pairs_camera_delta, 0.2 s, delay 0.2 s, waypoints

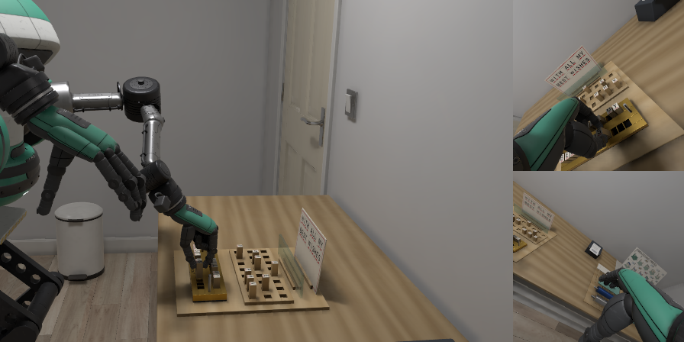R -216 47 719, -4 97 26, 99 1 11, 96, tips 15 -12 123, 21 106 124, 4 106 125, -13 107 122, -28 104 102. L -126 203 1223, -5 96 27, -98 1 -20, 2, tips 16 -34 124, 16 -59 125, 7 -45 62, -10 -42 56, -22 -42 51. Base. Camera 579, 4 -97 -26

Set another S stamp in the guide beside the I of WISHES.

R: position x=+0 y=+0 z=+0 | L: position x=+0 y=+3 z=+1 rotation rx=+0.0 ry=+0.1 rz=+0.0 grip=-2 thumb thumb_x=+1 thumb_y=-10 thumb_z=-3 index index_x=+2 index_y=+9 index_z=-3 middle middle_x=+0 middle_y=+0 middle_z=+0 ring ring_x=+0 ring_y=+1 ring_z=+0 little little_x=+0 little_y=+0 little_z=+0 | base forward=+0 left=+0 turn_left=+0.0
